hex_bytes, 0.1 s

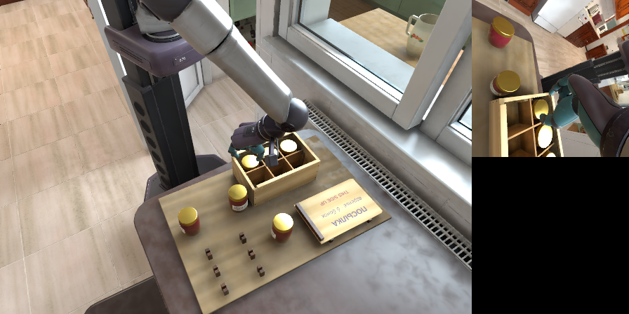R 7 684 582, 7 97 22, -97 2 24, 32, tips 15 14 125, 16 79 125, 6 44 66, -10 42 58, -22 41 52. Base. Camera 817, -3 76 65, 100 4 0

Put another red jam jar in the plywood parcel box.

89C87A7EC81A88B72EABF8008008008008008008008008008017E68178017F4804800800800
